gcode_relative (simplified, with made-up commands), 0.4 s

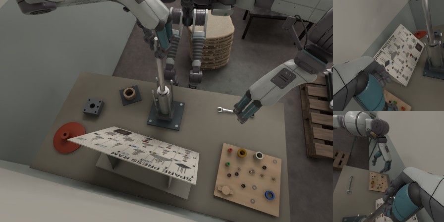R 645 -19 437, 1 3 -100, 55 83 3, 8, tips 22 43 152, 33 71 154, 9 72 154. L 723 272 303, 0 0 -100, -71 70 0, 56, tips 21 -20 153, 34 -97 155, 9 -97 154. Base. Camera 999 88 789, -42 -13 -90, -16 98 -6

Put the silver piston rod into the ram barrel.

T1 G91 G1 X0.2 Y-0.3 Z-25.0 A0.0 B0.0 C0.0 S0.0
